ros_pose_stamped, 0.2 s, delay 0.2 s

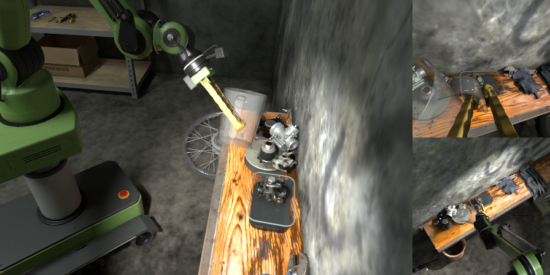R 428 -582 217, 20 -73 -66, -72 -56 40, 4. Camera -10 -1048 691, 46 62 -63, 81 -59 0
pose: {position: {x: 0.4285, y: -0.5822, z: 0.2168}, orientation: {x: 0.849, y: -0.329, z: 0.246, w: 0.332}}
gripper: {position: 0.0043}

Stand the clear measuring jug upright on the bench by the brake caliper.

pose: {position: {x: 0.5011, y: -0.5147, z: 0.1775}, orientation: {x: 0.858, y: -0.346, z: 0.302, w: 0.231}}
gripper: {position: 0.0000}
